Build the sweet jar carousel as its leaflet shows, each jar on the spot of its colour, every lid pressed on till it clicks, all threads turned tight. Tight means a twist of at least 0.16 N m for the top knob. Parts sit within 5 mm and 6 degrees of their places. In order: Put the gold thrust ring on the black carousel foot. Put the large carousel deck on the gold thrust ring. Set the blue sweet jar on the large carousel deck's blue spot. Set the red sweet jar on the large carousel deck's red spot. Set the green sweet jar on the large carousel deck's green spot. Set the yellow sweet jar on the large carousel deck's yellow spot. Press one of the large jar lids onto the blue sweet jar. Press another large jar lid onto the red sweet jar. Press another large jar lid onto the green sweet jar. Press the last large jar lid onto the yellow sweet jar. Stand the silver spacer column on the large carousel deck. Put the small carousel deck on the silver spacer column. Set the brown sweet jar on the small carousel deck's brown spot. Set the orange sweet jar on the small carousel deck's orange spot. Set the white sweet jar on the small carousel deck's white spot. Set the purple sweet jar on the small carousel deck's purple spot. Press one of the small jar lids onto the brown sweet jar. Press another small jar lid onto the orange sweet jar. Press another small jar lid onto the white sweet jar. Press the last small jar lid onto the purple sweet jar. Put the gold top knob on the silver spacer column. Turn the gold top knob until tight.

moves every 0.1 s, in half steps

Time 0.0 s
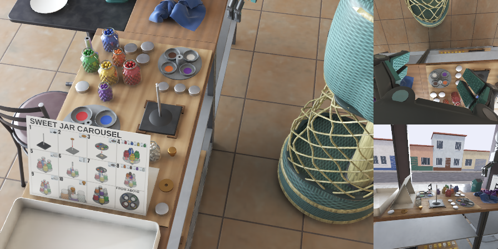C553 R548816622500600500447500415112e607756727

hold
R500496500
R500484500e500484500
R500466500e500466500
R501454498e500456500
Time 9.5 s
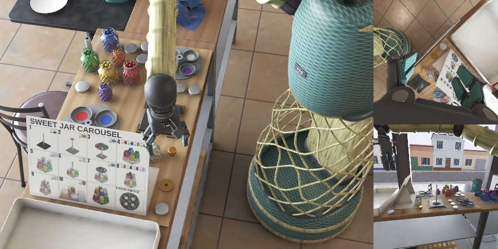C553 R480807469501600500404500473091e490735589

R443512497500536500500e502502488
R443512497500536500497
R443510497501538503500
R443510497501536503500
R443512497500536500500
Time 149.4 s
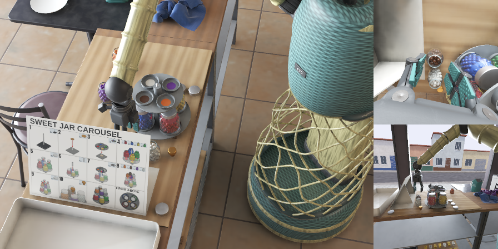C553 R444862519500600500546500589055e491728601

R500526496
R501512498
R500506500
hold
R500500500
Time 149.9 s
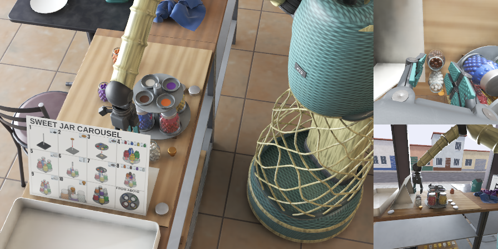C553 R444864518500600500546500589055e490730599

hold
hold
R500520500
R498540499
R498544499
R498532499502500501500
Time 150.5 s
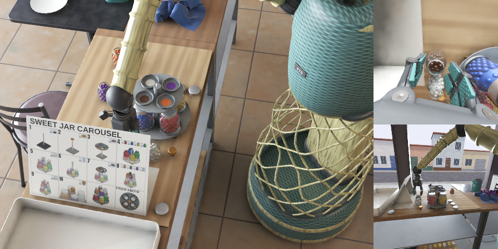C553 R443871518500600500546500589055e488734597

R502518501
hold
hold
R502500501500500500468
hold
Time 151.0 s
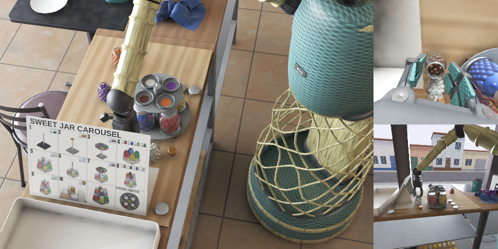C553 R443873518500600500546500589050e488735596

R501498498
hold
R500494500
R502472505
R505446510
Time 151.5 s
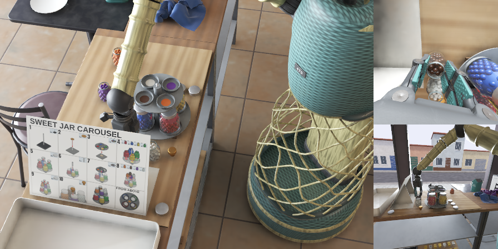C553 R443871519500600500546500589038e488734597

R505418515
R506402517
R505396519
R505396519
R505396519
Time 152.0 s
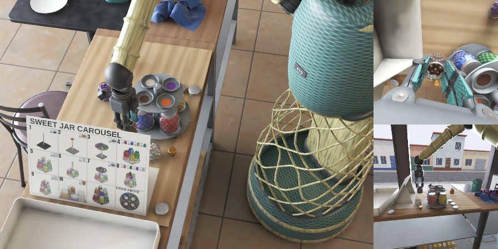C553 R445846523499600500546500589038e496720608

R508398524
R516406536e532458562
R524418550
R534442569
R543468583
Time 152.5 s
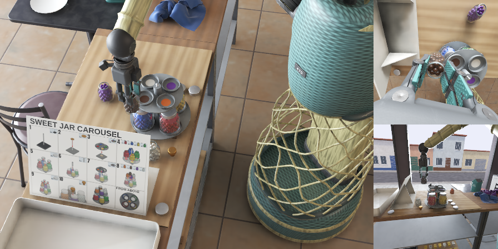C553 R450824535499600500546500589038e506708625

R544490581
R538502568
R525516542501500498500
R511522517
R502520505
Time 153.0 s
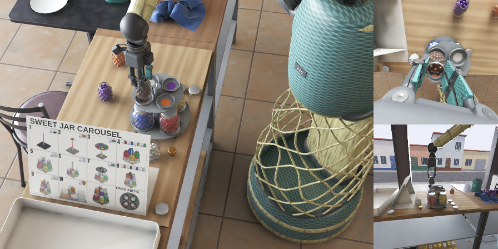C553 R458825550500600500546500589038e511704638

R501510503
hold
hold
hold
hold
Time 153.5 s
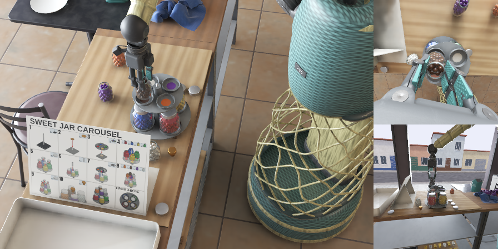C553 R458827550500600500546500589038e510705638

hold
R496508499
R494518500
R496524500
R500522500
